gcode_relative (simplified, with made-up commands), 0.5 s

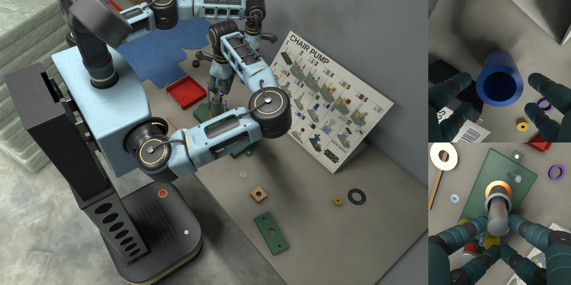R 401 -11 185, 0 0 -100, 84 54 0, 15, tips 18 -17 130, 19 14 131, -19 6 131, -19 -4 131. L 614 114 112, 0 0 -100, -74 -68 0, 57, tips 18 37 131, 19 -37 131, -19 -37 131, -19 36 131. Base. Camera -36 -631 999, 30 46 -83, 84 -54 0

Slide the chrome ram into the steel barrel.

T1 G91 G1 X0.5 Y-0.8 Z-1.6 A0.0 B0.0 C0.0 S22.3
T1 M100 (thumb) -0.2 -21.6 7.2
T1 M100 (index) 0.0 31.6 15.0
T1 M100 (middle) 0.0 29.7 15.3
T1 M100 (ring) 0.0 -30.5 16.3
T2 G91 G1 X-0.9 Y0.0 Z-20.8 A0.0 B0.0 C0.0 S46.9
T2 M100 (thumb) 0.0 -6.2 0.0
T2 M100 (index) 0.0 6.4 0.0
T2 M100 (middle) 0.0 6.1 0.1
T2 M100 (ring) 0.0 -6.4 0.0
